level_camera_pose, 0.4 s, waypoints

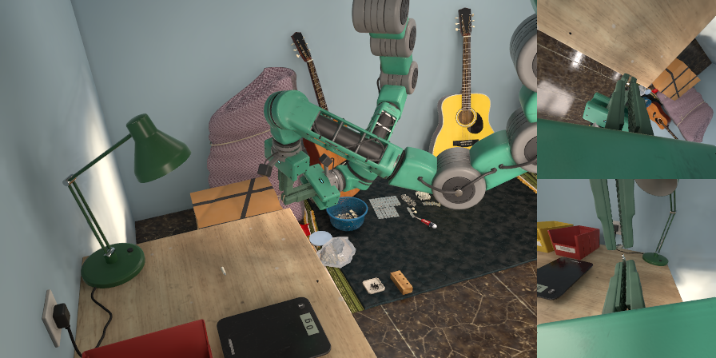R -29 667 1000, -89 -1 -45, -42 -38 83, 3. L -16 641 994, -8 98 19, -58 -20 79, 8. Base. Camera 1721, -5 52 86, 100 9 0
R493667500411499455458462583003 L496660499492598519442480579008 B500500500

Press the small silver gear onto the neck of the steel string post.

R493667500411499455458462583000 L495662500492598519442480579000
